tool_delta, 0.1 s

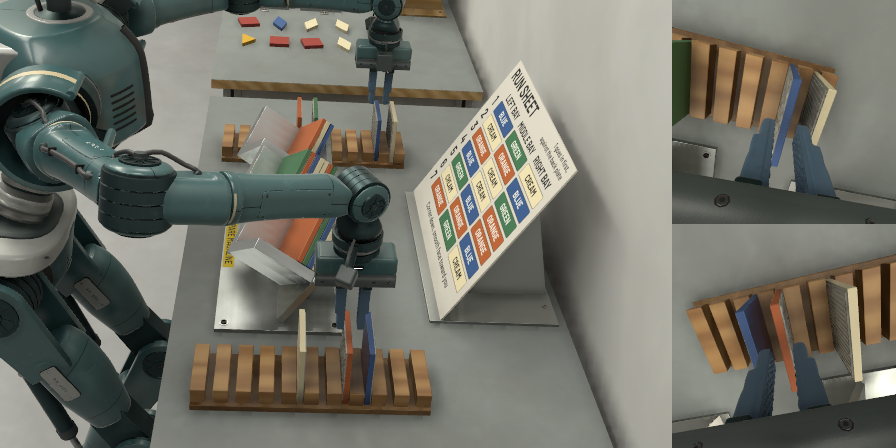R 79 847 1075, 1 100 0, -100 1 -5, 18. L 148 847 1829, -1 100 -1, 100 1 5, 18. Base. Camera 982, 4 54 84, 100 -7 0

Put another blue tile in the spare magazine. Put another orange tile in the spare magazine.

R494501519500500500500 L495503518 B500500500
